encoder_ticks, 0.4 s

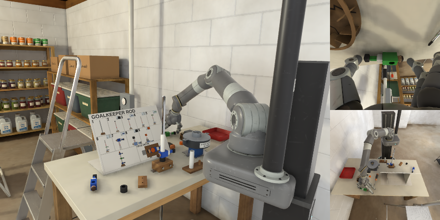R joints 47 67 26 61 -41 35 -91, 765 -453 32, 42 -19 -89, 45 90 2, 127, tips 0 -77 176, 30 124 157, 0 73 178, -30 125 157. Torso joints 711. Base. Camera -195 818 546, 60 -77 -22, -78 -62 2
2584,2809,2342,2737,1587,2451,1018,127,0,-77,176,30,124,157,0,73,178,-30,125,157,711,0,0,2048

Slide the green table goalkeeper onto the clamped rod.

2581,2821,2341,2724,1587,2449,1018,124,0,-75,176,30,124,156,0,73,178,-30,125,157,711,0,0,2048
